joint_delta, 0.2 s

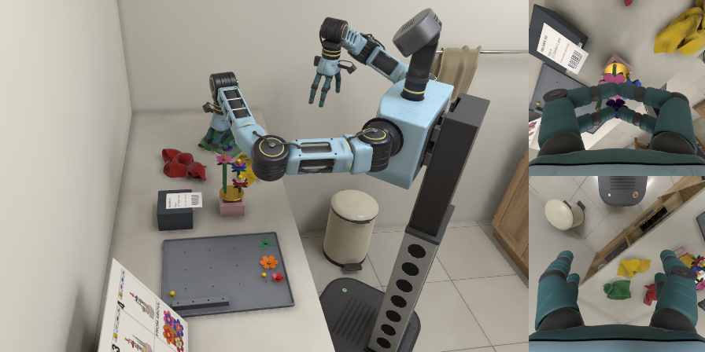R joints 99 24 -63 110 109 -115 2, 345 -51 1189, 0 0 -100, 0 100 0, 112, tips 19 -66 131, 19 66 131, -19 66 131, -19 -66 131. L joints 86 48 -71 85 -94 106 -67, 530 274 1070, -1 0 -100, -23 -97 0, 0, tips 19 6 108, 19 -6 107, -19 -9 109, -19 8 108. Torso joints 733. Base. Camera -180 1256 1855, 40 -70 -59, -85 -53 6

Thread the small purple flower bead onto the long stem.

R500500500501501500500500 L496491495480486486485501t500498498i500504497m500506496r500494496 B500500500
